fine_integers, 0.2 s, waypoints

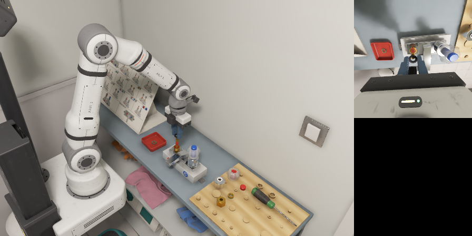R 443 -84 1002, -1 0 -100, -3 -100 0, 22. Base. Camera -249 -807 1873, 54 57 -62, 74 -68 2
44288,-8428,100229,-31376,421,106,2212,0,0,0

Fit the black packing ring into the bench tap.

44393,-8446,99848,-31376,421,109,2164,17,1,-1
